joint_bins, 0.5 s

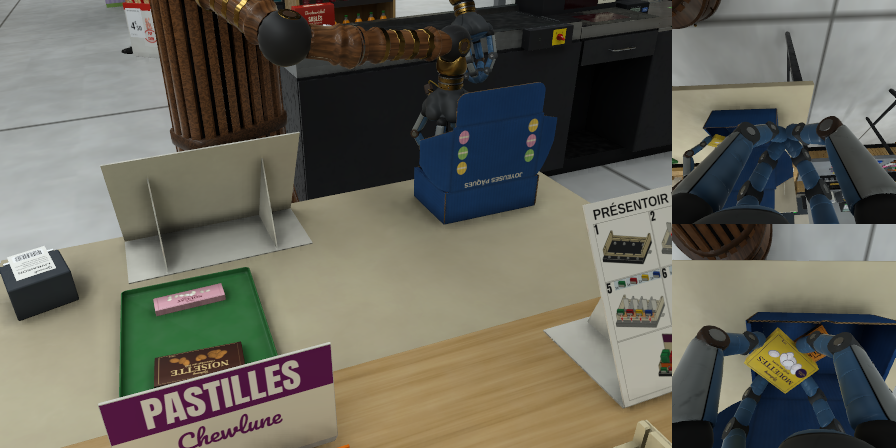R joints 7 72 -95 82 73 -83 56, 636 141 125, -2 0 -100, 94 35 -2, 80, tips 0 -49 179, 37 0 178, -1 51 178, -48 0 178. L joints 97 92 -110 134 67 -50 -29, 519 438 239, 41 -16 -90, -26 93 -28, 7, tips 0 16 175, 8 2 175, -2 -11 174, -9 3 175. Torso joints 440. Base. Camera 1477 -1027 735, -64 59 -49, 70 72 -5

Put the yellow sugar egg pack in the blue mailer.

88 119 135 50 131 146 94 85 128 128 128 128 128 128 128 128 128 128 128 128 128 128 128 129 127 128 129 0 128 112 117 105 127 109 128 151 109 150 128 109 128 128 128 128
